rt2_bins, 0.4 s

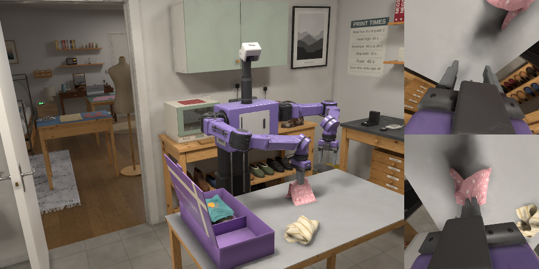R 397 92 97, 0 1 -100, 100 5 0, 3. L 384 287 162, 0 0 -100, -87 -50 0, 60. Base. Camera 1524 -966 786, -87 40 -27, 43 90 -5

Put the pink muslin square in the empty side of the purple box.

0 134 118 164 127 129 120 250 128 128 128 128 128 128 93 128 128 128
